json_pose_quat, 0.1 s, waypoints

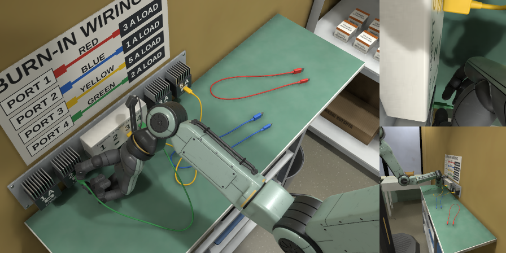R 593 -365 82, 99 12 -11, -13 14 -98, 9, tips 22 37 129, 24 76 130, 8 53 88, -13 49 79. Base. Camera 443 101 928, -12 -55 -82, -98 21 0
{"arm": {"position": [0.593, -0.365, 0.082], "rotation": [0.531, -0.520, 0.535, -0.403], "gripper": 0.009, "thumb": [0.022, 0.037, 0.129], "index": [0.024, 0.076, 0.130], "middle": [0.008, 0.053, 0.088], "ring": [-0.013, 0.049, 0.079]}, "base": [0.000, 0.000, 0.000]}

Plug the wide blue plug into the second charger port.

{"arm": {"position": [0.589, -0.365, 0.082], "rotation": [0.532, -0.523, 0.532, -0.402], "gripper": 0.007, "thumb": [0.022, 0.038, 0.129], "index": [0.023, 0.075, 0.130], "middle": [0.008, 0.053, 0.090]}}
